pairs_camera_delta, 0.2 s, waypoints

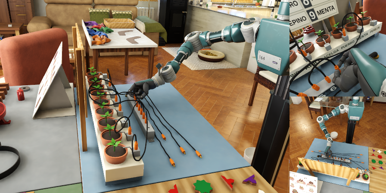R -52 12 1268, -41 84 -37, -88 -24 42, 2, tips 18 35 106, 18 57 107, 7 45 62, -10 43 55, -22 42 50. Base. Camera 1414, 5 -91 -42

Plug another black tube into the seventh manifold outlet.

position x=+0 y=+0 z=+0 grip=-1 thumb thumb_x=+1 thumb_y=+10 thumb_z=-5 index index_x=+1 index_y=-7 index_z=-4 middle middle_x=+0 middle_y=+0 middle_z=+1 ring ring_x=+0 ring_y=+0 ring_z=+0 little little_x=+0 little_y=+0 little_z=+0 | base forward=+0 left=+0 turn_left=+0.0
